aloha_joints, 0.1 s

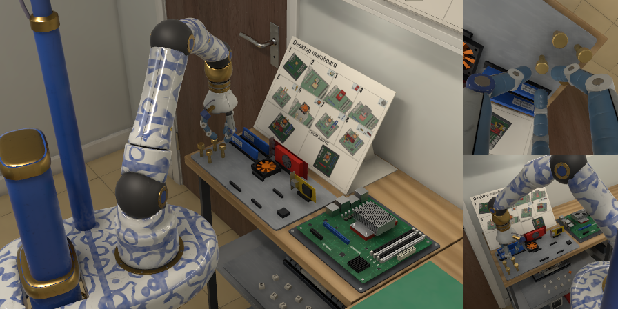R joints -49 34 2 94 -2 52 -52, 376 380 84, 0 -1 -100, -24 97 -1, 28, tips 0 -22 147, 19 11 146, -19 11 147. Torso joints 537. Base. Camera -156 -1246 1212, 27 77 -57, 94 -35 -4
[-0.858, 0.593, 0.029, 1.641, -0.030, 0.915, -0.911, 0.20, 0.000, -0.022, 0.147, 0.019, 0.011, 0.146, -0.019, 0.011, 0.147, 0.537, 0.000, 0.000, 0.000]

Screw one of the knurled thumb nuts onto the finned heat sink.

[-0.852, 0.597, 0.033, 1.644, -0.025, 0.906, -0.918, 0.20, 0.000, -0.021, 0.147, 0.020, 0.012, 0.146, -0.019, 0.011, 0.147, 0.537, 0.000, 0.000, 0.000]
